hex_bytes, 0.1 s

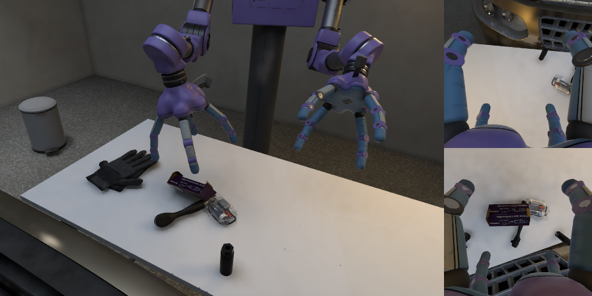R -59 453 724, 24 97 -6, 9 -9 -99, 195, tips 0 -109 179, 109 0 179, 0 109 179, -109 0 179. L 275 360 623, -36 57 -73, -78 -62 -10, 195, tips 0 110 178, 110 0 179, 0 -110 179, -110 0 178. Camera 623, 2 53 85, 100 -4 0

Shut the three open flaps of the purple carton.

81A7F67B9800800800000800800800800800800800800800800800800800800800800800800000800800800800800800800800800800800800
